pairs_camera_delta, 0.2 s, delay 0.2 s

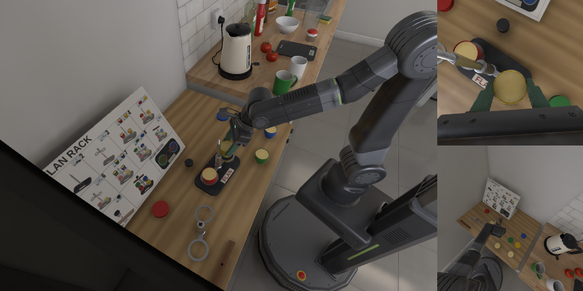R 34 4 833, -41 60 69, -10 -78 62, 54. Camera 757, 2 -62 -78

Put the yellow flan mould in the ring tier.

position x=+0 y=+3 z=+6 rotation rx=+0.0 ry=-0.1 rz=-0.2 grip=-10
